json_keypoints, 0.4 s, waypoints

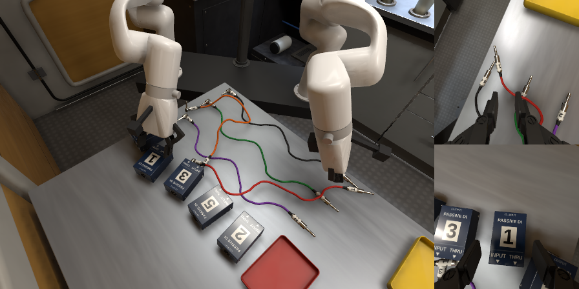R 624 -151 81, 48 -10 -87, -22 -98 -1, 79. L 605 341 95, 7 41 -91, 97 -24 -4, 28. Camera 991 103 632, -59 -12 -80, -21 98 1
{"right": {"points": [566.2, -139.2, 184.9, 635.3, -103.1, 81.0, 613.5, -199.9, 80.2]}, "left": {"points": [596.5, 291.3, 204.1, 627.6, 335.0, 94.2, 581.4, 346.3, 95.9]}}

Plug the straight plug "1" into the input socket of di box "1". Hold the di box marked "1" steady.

{"right": {"points": [573.0, -136.1, 185.9, 645.1, -107.4, 81.8, 614.5, -201.8, 81.9]}, "left": {"points": [590.7, 320.2, 200.3, 619.5, 373.8, 94.1, 572.1, 378.2, 94.2]}}
